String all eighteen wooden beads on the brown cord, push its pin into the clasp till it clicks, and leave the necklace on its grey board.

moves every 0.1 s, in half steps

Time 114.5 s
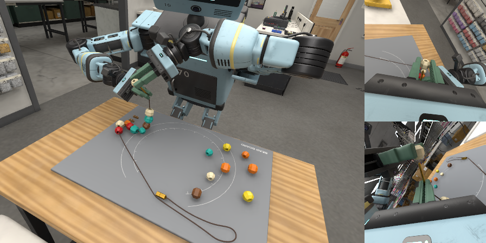C534 R480584402575500433449565443004e386581494 L469568394424559474452475584023e582532378

hold
L503502503
L504504505
L507510506
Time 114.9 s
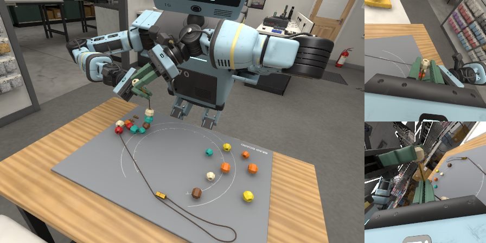C534 R480584402575500433449565443004e386581494 L469568394424559474452475584023e582533378

L510514509
L511520513
L512522515
L510516509
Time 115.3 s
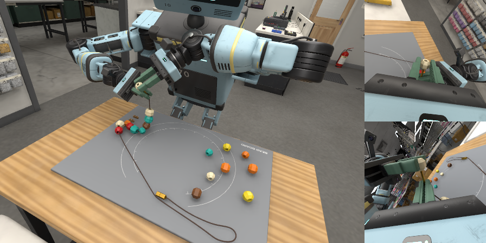C534 R480584402575500433449565443004e386581494 L472572397424559474452475584023e583535378

L507510506500500500513
hold
hold
hold
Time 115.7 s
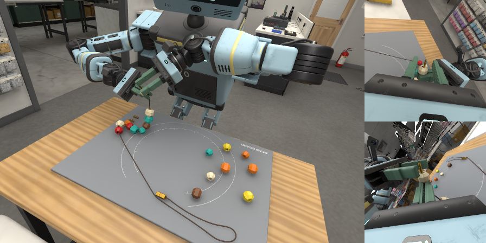C534 R480584402574500433449565443004e386581494 L472574398424559474452475584036e583536377

L500500500500500500464
hold
hold
hold
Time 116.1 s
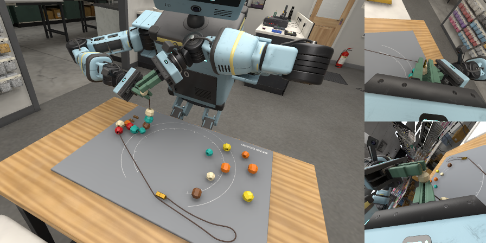C534 R480584402575500433449565443004e386581494 L472574398424559473452475584005e583536377

hold
hold
R502500499500500500540
R502500499500500500540
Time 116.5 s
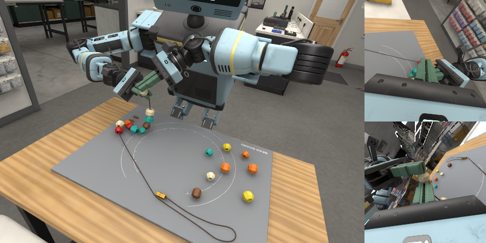C534 R481584402574500433449565443004e387581494 L472574398424559473451475584003e583536377

R500500500500500500540
R500500500500500500540
R500500500500500500535
hold
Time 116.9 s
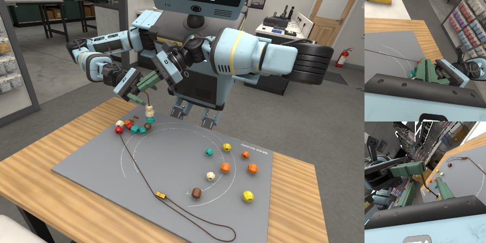C534 R481584402575500433449565443062e387581494 L472574398424559474452475584003e583536377

hold
hold
hold
hold
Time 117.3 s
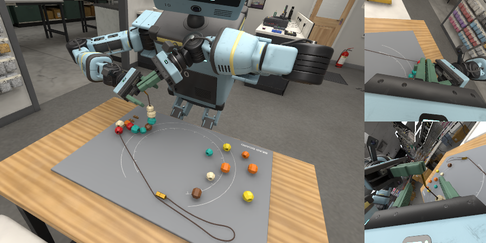C534 R481584402575500433449565443068e387581494 L472574398424559474452475584003e583536377

hold
hold
hold
hold
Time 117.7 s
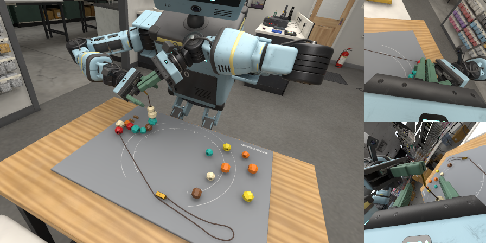C534 R481584402574500433449565443068e387581494 L472574398424559474452475584003e583536377

hold
R497500503498500501500
R495500504498500501460
R497502503498500501460
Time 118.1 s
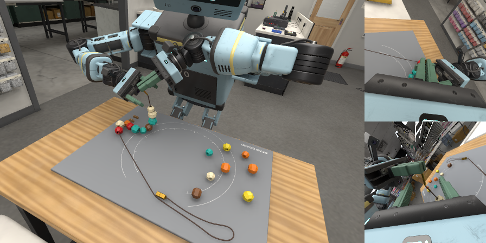C534 R480584402574500433449564443066e386581495 L472574398424559474452475584003e583536377

R500500500500500500460
R500500500500500500460
R500500500500500500463
hold
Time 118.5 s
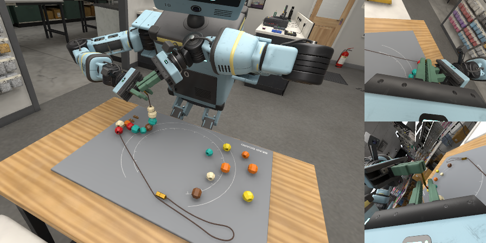C534 R480584402575500433449564443009e386582495 L472574398424559474452475584003e583536377

hold
hold
L500500500500500500514
hold
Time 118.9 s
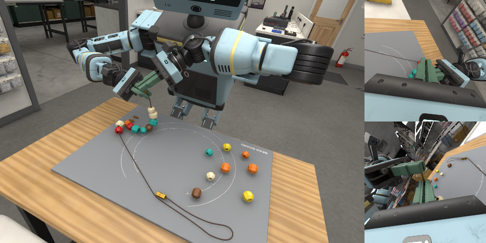C534 R480584402574500433449564443004e386581495 L472574398424559473451475584010e583536377

hold
hold
L503498501500500500527
L517486506
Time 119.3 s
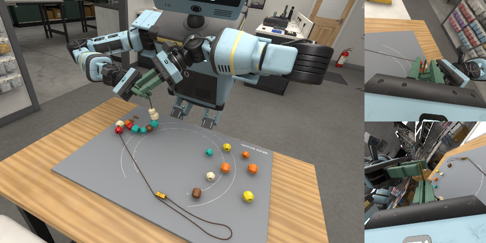C534 R480584402575500433449564443004e386581495 L473574398424559473451475584031e583536377

L535476508
R502500499 L554486484497504491500e560482512
L566506454494510479500e576486517
L568524430490518467500e572496516
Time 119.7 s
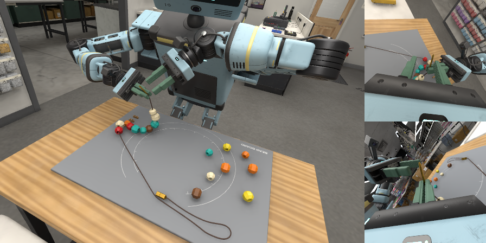C534 R480584402575500433449564443004e387582495 L483571394427564474453481586044e595533380

L565538421487526458500e552500513
L560544419488532455500e531504508
R500500500 L557546417490534455500e513508502
R502500499 L557548417492534454500
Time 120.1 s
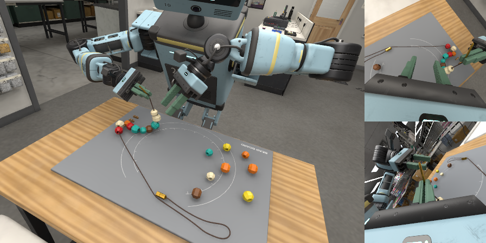C534 R480584402574500433449564443004e387581495 L497580376446582482470502595044e603534381

L555550418494536455500
R501500497 L553552419497538456500
L553552419499538458500
R500498500502500499500 L551554419502540459500e461514487
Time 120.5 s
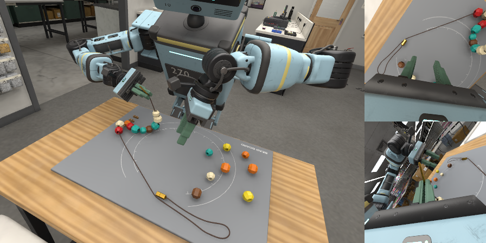C534 R480584402574500433449564443004e387581494 L508591358471595491500509600044e599538379

L550556422503540461500e452514486
R500500500 L547560425506538464500e448520485
L542562429505534468500
L531556446503522480500
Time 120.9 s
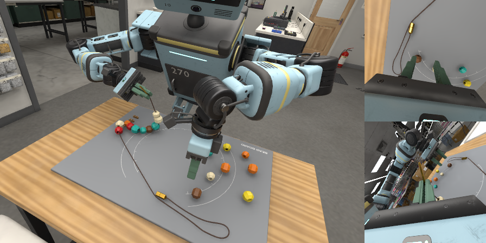C534 R481584402574500433449565443004e387581494 L519604341496600500529501596044e589543376

L518546468
L509528484
L502512495
hold
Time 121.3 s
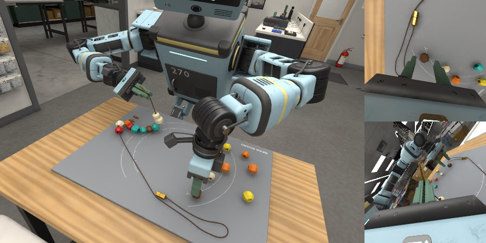C534 R481584402574500433449564443004e387581494 L521611336500600500533500595044e587547375

hold
hold
hold
hold
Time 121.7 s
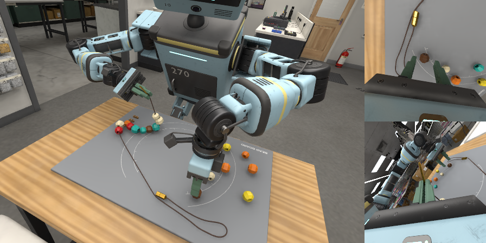C534 R481584402574500433449564443004e387581494 L521611336500600500533500595044e587547375

L497502499
L497520499500502500500
L497536499500506500500
L499538498
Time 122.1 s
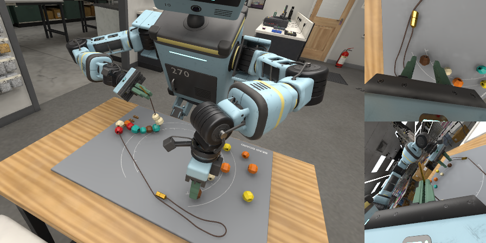C534 R481584402574500433449564443004e387581494 L521615336500600500535500594044e586549375

L500528500500504500500
L501518502
L500508500500500500460
L500504500500500500460
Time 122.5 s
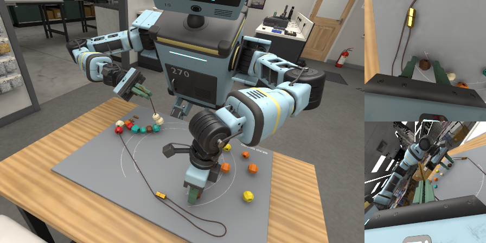C534 R481584402574500433449564443004e387581494 L521619336500600500536500593038e586551375

L500502500500500500462
L500500500
L498496501e498492501
L495472508e501476502
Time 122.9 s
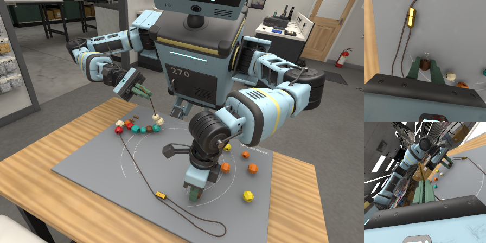C534 R481584402574500433449564443004e387581494 L521619336500600500536500593026e586551375

L488444519499496504500
L475424537495482517500
L462416552493468528500
R504500499 L452412562492460537500e553462517
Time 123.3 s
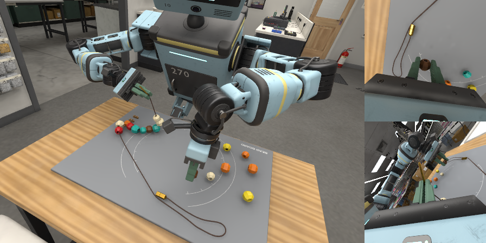C534 R481584402574500433449564443004e386581494 L515604344489599496523507597026e592543376

R506500498 L446416569494456543500e549464518
R509500497 L445422571499456545500
R511500494 L444424574502456546500
R514500493 L440428575506458547500
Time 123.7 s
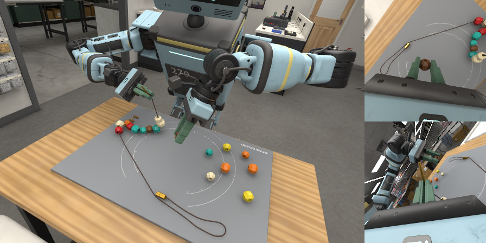C534 R482584401574500433449564443004e387581492 L504587360460591486487510599026e602537380

R514500493 L436428577509460548500e515476512
R512500493 L435432579512462549500
R512500493 L432436582512464551500e491494499
R511500496 L429446579515468548500e470510488
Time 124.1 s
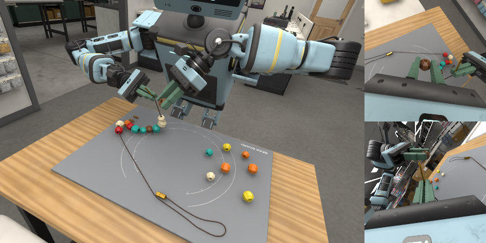C534 R485584399574500433449564443004e388581488 L490572377435572477459492591026e602533381

L428456576516474543500e451510484
R502498499 L435480556510484528500e444502486
L449504536505494513500e447502490
L471510515
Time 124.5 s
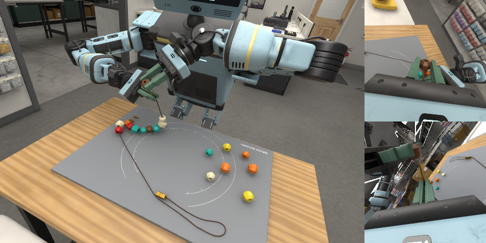C534 R486583399574500433449564443004e388580487 L476567390424560473451475584026e590534379

L490506502
hold
hold
hold
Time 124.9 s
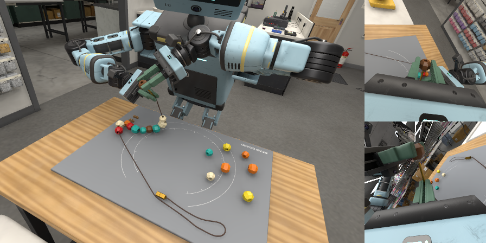C534 R486584399574500433449564443004e388580487 L475568391424559474451475584026e589535378

L503504501
L505506502
L507510506
L508514510
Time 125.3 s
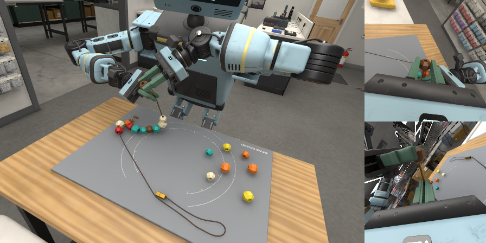C534 R486584399574500433449564443004e388580487 L476569391424559473451475584026e589535378

L511518513
L511520513
L508516510
L505510507500500500513
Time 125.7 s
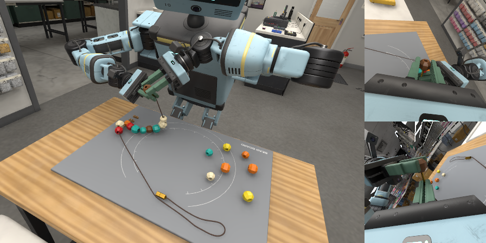C534 R486584399574500433449564443004e388580487 L478572394424559474451475584026e590538378

L503506503
hold
hold
L500500500500500500461
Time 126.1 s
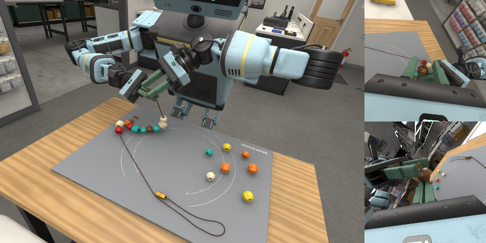C534 R486584399574500433449564443004e388580487 L478574394424559473451475584039e590538377

hold
hold
hold
hold
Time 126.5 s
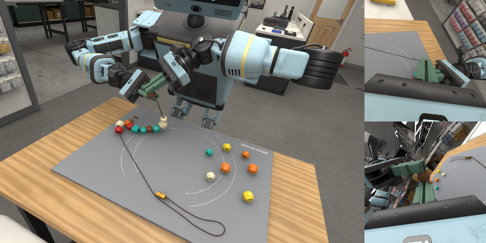C534 R486584399574500433449564443004e388580487 L478574394424559473451475584004e590538377

hold
R500500500500500500540
R500500500500500500540
R500500500500500500540
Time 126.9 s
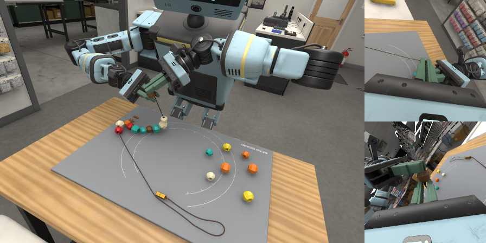C534 R486584399574500433449564443018e388580487 L478574394424559473451475584003e590538377

R500500500500500500540
R500500500500500500536
hold
hold
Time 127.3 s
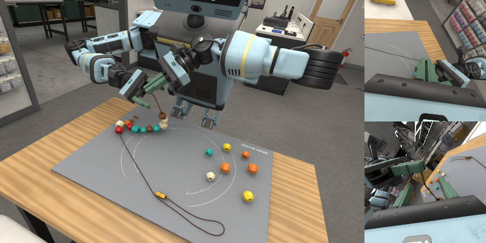C534 R486584399574500433449564443068e388580487 L478574394424559473451475584003e590538377

hold
hold
hold
hold
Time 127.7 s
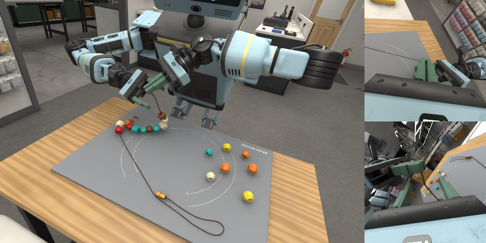C534 R486584399574500433449564443068e388580487 L478574394424559473451475584003e590538377

hold
hold
hold
hold
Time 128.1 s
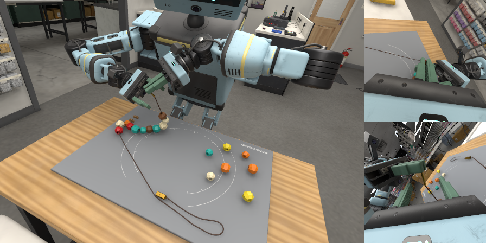C534 R486584399574500433449564443068e388580487 L478574394424559473451475584003e590538377

R500500500500500500460
R500500500500500500460
R500500500500500500460
R500500500500500500460
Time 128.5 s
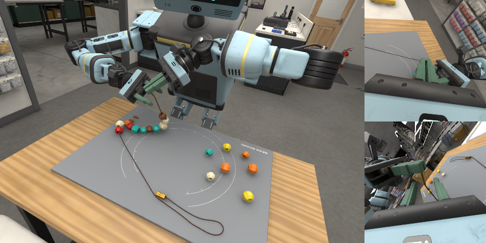C534 R486584399574500433449564443035e388580487 L478574394424559473451475584003e590538377

R500500500500500500465
hold
hold
hold
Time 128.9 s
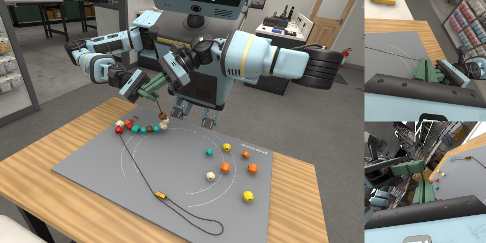C534 R486584399574500433449564443004e388580487 L478574394424559473451475584003e590538377

L500500500500500500514
hold
hold
hold
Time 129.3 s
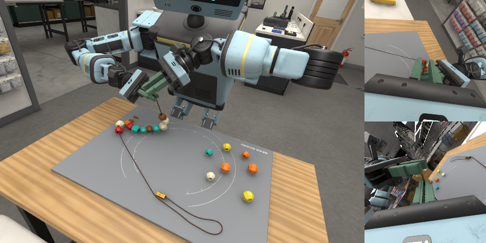C534 R486584399574500433449564443004e388580487 L478574394424559473451475584017e590538377

L510492503500500500524
L527478509
R500500500 L551482507504498494500e549478516
L578502497511496483500
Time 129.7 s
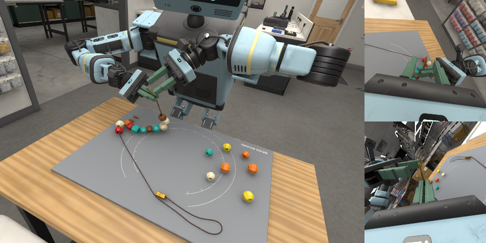C534 R486584399574500433449564443004e388580487 L484571395425561474450475583041e596535379

L594528483519494470500
L599550472523492459500
L598564466526488454500
L595570467527488452500e533508509
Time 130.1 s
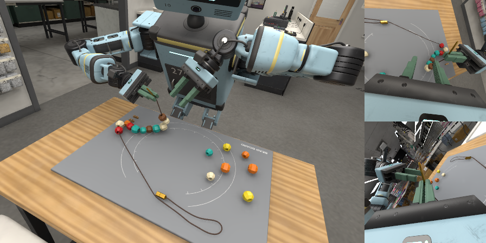C534 R486584399574500433449564443004e388580487 L505580390446582481439477576041e610537383

L592574466526486450500e518508504
L590576467524486451500e508512499
L588580466523486451500
L582584468520484450500
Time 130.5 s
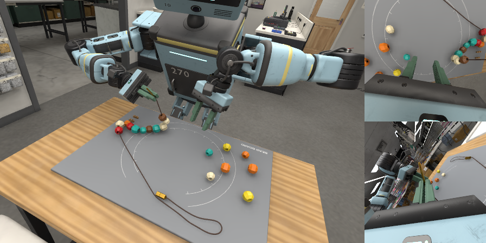C534 R486584399574500433449564443004e388580487 L522594383475597492427487567041e613539383

L565580474515488458500
L541566483506494476500
L523546492503498490500
L509522497
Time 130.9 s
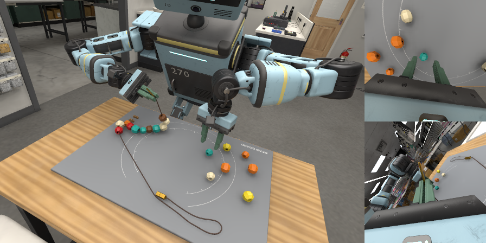C534 R486584399574500433449564443004e388580487 L534610378500600500420500561041e611545381

L501508497
Le498490501
hold
hold
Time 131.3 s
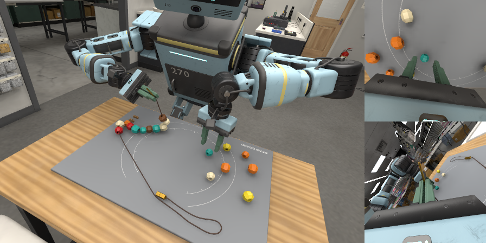C534 R486584399574500433449564443004e388580487 L535611378500600500420500561041e610544381

hold
L499520498500506500500
L499538496500512500500
L499538498500514500500
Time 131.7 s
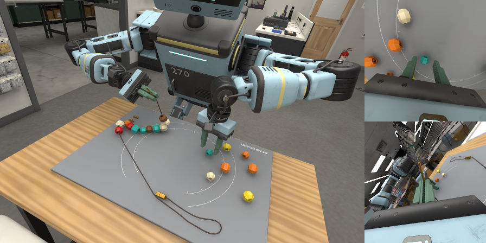C534 R486584399574500433449564443004e388580487 L535616377500600500423500564041e610546381

L500528500500510500500
L500518500500506500500
L500512500500504500460
L500504500500502500460
